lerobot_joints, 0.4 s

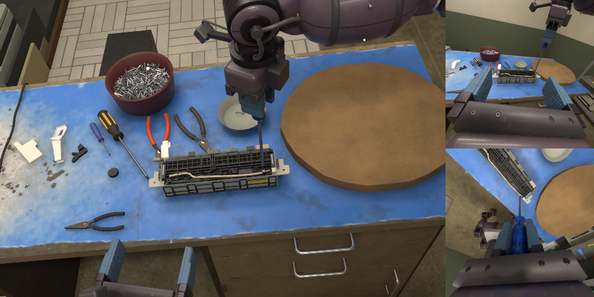R joints 81 63 -64 95 -91 89 36, 657 -248 267, 0 0 -100, 22 -98 0, 24. L joints 36 39 -36 112 -119 14 -14, 610 37 235, 55 -84 -1, -84 -55 0, 94. Torso joints 215. Camera 329 103 801, 47 -37 -80, -73 -67 -11
{"right_j1.pos": 80.9, "right_j2.pos": 63.3, "right_j3.pos": -64.1, "right_j4.pos": 95.0, "right_j5.pos": -91.4, "right_j6.pos": 89.4, "right_j7.pos": 36.3, "right_grip.pos": 26, "left_j1.pos": 35.7, "left_j2.pos": 39.3, "left_j3.pos": -36.1, "left_j4.pos": 112.0, "left_j5.pos": -118.8, "left_j6.pos": 14.1, "left_j7.pos": -13.7, "left_grip.pos": 100, "t1.pos": 215.5}

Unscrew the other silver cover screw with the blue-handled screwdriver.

{"right_j1.pos": 81.1, "right_j2.pos": 63.5, "right_j3.pos": -64.8, "right_j4.pos": 95.5, "right_j5.pos": -91.6, "right_j6.pos": 88.8, "right_j7.pos": 78.4, "right_grip.pos": 0, "left_j1.pos": 35.7, "left_j2.pos": 39.3, "left_j3.pos": -36.1, "left_j4.pos": 112.0, "left_j5.pos": -118.8, "left_j6.pos": 14.2, "left_j7.pos": -13.6, "left_grip.pos": 100, "t1.pos": 215.1}
